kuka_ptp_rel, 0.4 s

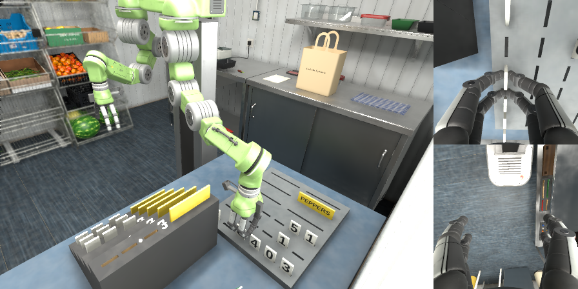R joints -32 -58 96 80 105 165 47, 314 -48 162, 0 0 -100, 0 100 0, 126, tips 18 -74 147, 18 74 147, -18 74 147, -18 -74 147. L joints 78 8 62 28 42 -121 -31, 182 688 62, 0 0 -100, -99 -10 0, 1, tips 18 8 147, 18 -9 147, -18 -6 146, -18 6 146. Torso joints 763. Base. Camera 594 1031 678, -55 -65 -52, -78 63 4

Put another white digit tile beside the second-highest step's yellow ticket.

R: PTP_REL {A1 0.03, A2 -0.02, A3 -0.03, A4 0.05, A5 0.02, A6 -0.01, A7 -0.02}
L: PTP_REL {A1 -0.07, A2 -0.12, A3 0.88, A4 -0.21, A5 0.48, A6 -0.83, A7 0.55}
L: GRIP(0.0)
L: SET_thumb({thumb_x 0.0, thumb_y -6.8, thumb_z -3.7})
L: SET_index({index_x 0.0, index_y 7.2, index_z -4.9})
L: SET_middle({middle_x 0.0, middle_y 8.0, middle_z -4.6})
L: SET_ring({ring_x 0.0, ring_y -8.1, ring_z -5.4})
